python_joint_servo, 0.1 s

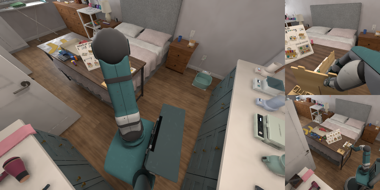R joints 56 16 132 -23 56, 391 -426 1087, 67 -11 -73, -13 -99 3, 0, tips 15 39 125, 21 54 126, 4 55 126. Torso joints 707. Base. Head -70 55. Camera -36 105 1648, 20 -54 -82, -94 -34 0
arm.servo_j([0.978, 0.280, 2.301, -0.406, 0.971])
arm.gripper.move(0.000)
arm.move_thumb(0.015, 0.039, 0.125)
arm.move_index(0.021, 0.054, 0.126)
arm.move_middle(0.004, 0.055, 0.126)
torso.move(0.707)
base.move(0.000, 0.000, 0.000)
head.move(-1.222, 0.958)

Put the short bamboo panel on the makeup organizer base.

arm.servo_j([0.981, 0.290, 2.287, -0.402, 0.972])
arm.move_thumb(0.017, 0.049, 0.122)
arm.move_index(0.021, 0.047, 0.123)
arm.move_middle(0.004, 0.050, 0.124)
head.move(-1.220, 0.959)
